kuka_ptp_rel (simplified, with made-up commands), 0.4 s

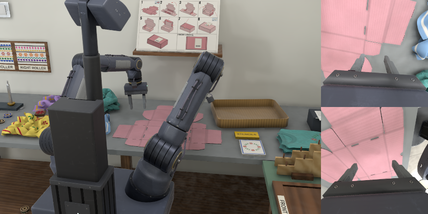R joints 12 25 13 91 -7 64 -79, 485 -204 103, 1 33 -94, -99 13 4, 100. L joints -23 52 -7 58 -10 75 31, 590 44 94, 0 -7 -100, -17 98 -7, 56. Torso joints 388. Base. Camera -1016 -443 801, 90 21 -39, 22 -98 -1

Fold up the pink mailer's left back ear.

R: PTP_REL {A1 -1.07, A2 5.45, A3 2.70, A4 -5.77, A5 -0.62, A6 2.86, A7 -7.51}
L: PTP_REL {A1 -0.02, A2 -0.08, A3 0.00, A4 0.13, A5 -0.02, A6 -0.07, A7 0.02}
